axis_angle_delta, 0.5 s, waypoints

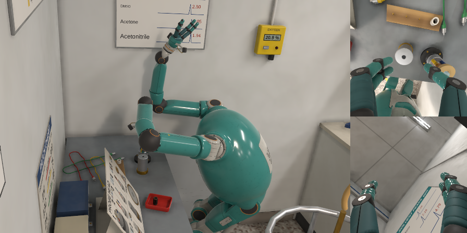R 272 -92 1556, -54 4 84, -33 -93 -17, 126, tips 0 -75 146, 12 74 147, -12 74 147. L 416 158 963, 0 1 -100, 48 -88 -1, 64, tips 0 41 145, 12 -40 146, -12 -40 146. Base. Camera 50 1701 1872, 13 -90 -42, -98 -17 8

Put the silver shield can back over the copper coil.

right position: 0.0 0.0 0.0; rotation: 0.93 -0.10 0.36 0.1; thumb: 0.0 0.0 0.0; index: 0.0 0.0 0.0; middle: 0.0 0.0 0.0
left position: -0.4 1.4 -1.5; rotation: 0.05 0.10 0.99 3.4; gripper: 6.5; thumb: 0.0 0.0 0.0; index: 0.0 0.0 0.0; middle: 0.0 0.0 0.0
